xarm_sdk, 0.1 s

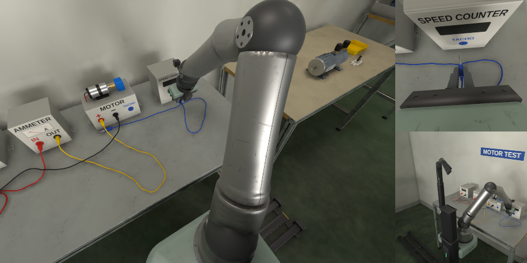R 583 -154 917, 46 2 -89, 2 -100 -1, 11. Base. Camera -3 110 1474, 54 -33 -78, -52 -85 0
arm.set_servo_cartesian([583.2, -153.9, 916.7, -179.5, -27.7, 1.1])
arm.set_gripper_position(83)
base.move(0.0, 0.0, 0.0)

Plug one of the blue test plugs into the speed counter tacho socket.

arm.set_servo_cartesian([596.6, -162.6, 907.2, -179.4, -27.8, 0.4])
arm.set_gripper_position(2)
